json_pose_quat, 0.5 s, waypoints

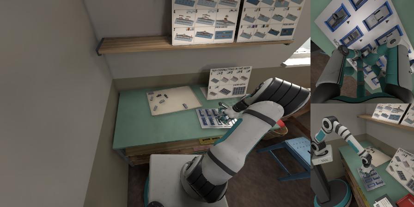R 481 -355 54, 6 22 -97, 4 -98 -21, 11, tips 0 -18 143, 25 -8 108, 4 9 144, -12 5 145, -25 -9 108. Base. Camera 19 185 794, 64 1 -77, 1 -100 0
{"arm": {"position": [0.481, -0.355, 0.054], "rotation": [0.108, -0.993, -0.014, -0.033], "gripper": 0.011, "thumb": [0.000, -0.018, 0.143], "index": [0.025, -0.008, 0.108], "middle": [0.004, 0.009, 0.144], "ring": [-0.012, 0.005, 0.145], "little": [-0.025, -0.009, 0.108]}, "base": [0.000, 0.000, 0.000]}

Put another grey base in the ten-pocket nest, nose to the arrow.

{"arm": {"position": [0.480, -0.359, 0.050], "rotation": [0.106, -0.994, -0.015, -0.033], "gripper": 0.000, "thumb": [0.000, -0.010, 0.139], "middle": [0.003, 0.002, 0.141], "ring": [-0.007, -0.004, 0.139], "little": [-0.026, -0.008, 0.109]}}
